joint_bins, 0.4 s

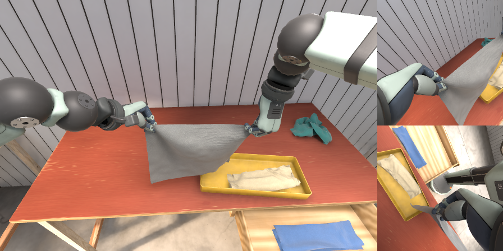R joints 149 24 42 89 69 -58 137, 497 -205 1209, 58 19 -80, -81 -2 -59, 0, tips 11 45 101, 17 34 102, 3 45 106, -11 38 102. L joints 116 47 96 117 63 4 -19, 497 72 1210, 5 -43 -90, -97 19 -15, 0, tips 12 -37 104, 18 -42 105, 3 -39 106, -11 -38 102. Torso joints 801. Base. Head -3 42. Camera 138 -4 1541, 74 -4 -67, -5 -100 0

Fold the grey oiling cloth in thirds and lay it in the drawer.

127 127 127 126 128 127 127 0 128 128 128 128 128 128 128 128 128 128 128 128 127 128 128 126 127 128 127 0 128 128 128 128 128 128 128 128 128 128 128 128 128 29 129 128 128 128
